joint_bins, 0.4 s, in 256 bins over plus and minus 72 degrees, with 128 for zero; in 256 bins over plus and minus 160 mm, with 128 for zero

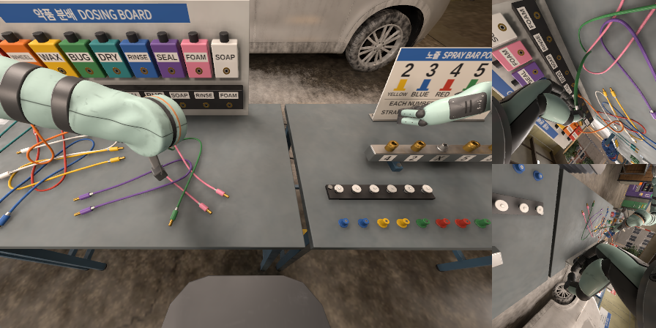R joints 22 71 20 116 127 -94 -65, 475 -348 1075, 80 -1 -60, -19 95 -27, 0, tips 15 31 90, 16 48 92, 5 37 63. L joints 114 64 -100 133 115 -143 103, 443 271 1036, 2 91 -42, -94 16 30, 6, tips 16 -31 105, 15 -51 93, 4 -50 106. Torso joints 216. Base. Head 0 45. Camera 154 -1 1329, 59 0 -81, 0 -100 0

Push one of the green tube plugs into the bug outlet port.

128 128 129 128 129 128 128 0 128 128 128 128 128 128 128 128 128 98 151 177 128 79 170 37 0 128 128 128 128 128 128 128 128 128 127 128 128 128 128 128
